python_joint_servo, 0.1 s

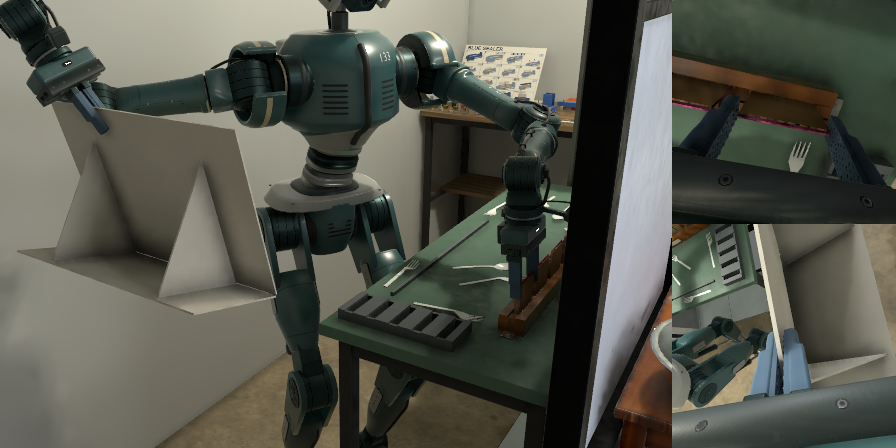R joints 118 107 -76 87 -64 115 -30, 259 -557 392, 37 46 -81, 48 -84 -26, 3. L joints 70 19 -79 70 66 -87 80, 558 108 80, 8 5 -100, 50 -87 -1, 79. Torso joints 408. Base. Camera 1429 -716 623, -84 42 -34, 45 89 -1
right.servo_j([2.055, 1.874, -1.322, 1.516, -1.116, 2.007, -0.517])
right.gripper.move(0.003)
left.servo_j([1.226, 0.339, -1.376, 1.229, 1.147, -1.520, 1.389])
left.gripper.move(0.079)
torso.move(0.408)
base.move(0.000, 0.000, 0.000)

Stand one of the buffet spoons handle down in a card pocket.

right.servo_j([2.057, 1.876, -1.321, 1.515, -1.111, 2.005, -0.518])
right.gripper.move(0.000)
left.servo_j([1.242, 0.348, -1.364, 1.253, 1.157, -1.546, 1.397])
left.gripper.move(0.087)
